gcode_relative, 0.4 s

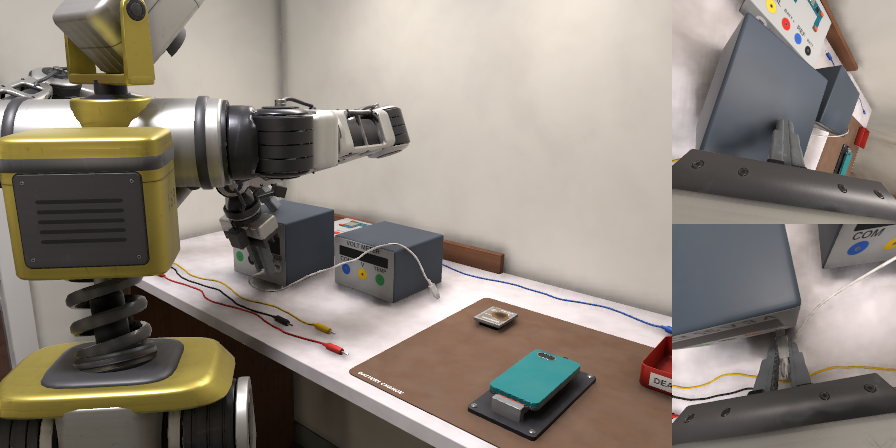R 326 -182 55, 27 -25 -93, -69 -72 0, 15. L 429 -202 156, -6 -61 -79, -50 -67 55, 0. Base. Camera -759 -220 435, 96 -9 -26, -10 -100 0

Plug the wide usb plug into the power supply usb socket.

T1 G91 G1 X6.6 Y-5.6 Z0.0 A0.0 B0.0 C0.0 S0.2
